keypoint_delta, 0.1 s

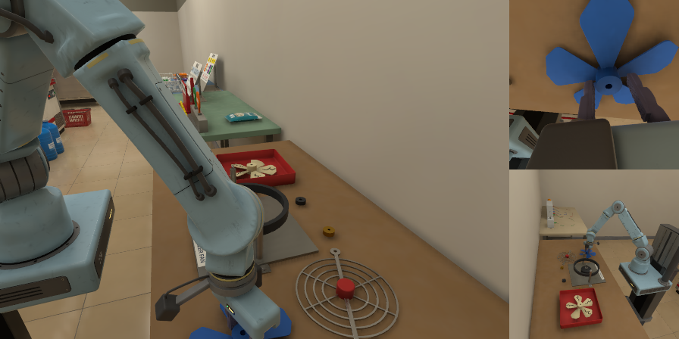R -36 396 305, 0 100 0, 64 0 -77, 44. Base. Camera 429, -1 41 91, 100 2 0

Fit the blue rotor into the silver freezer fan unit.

R502501498513500485488500515 B500500500
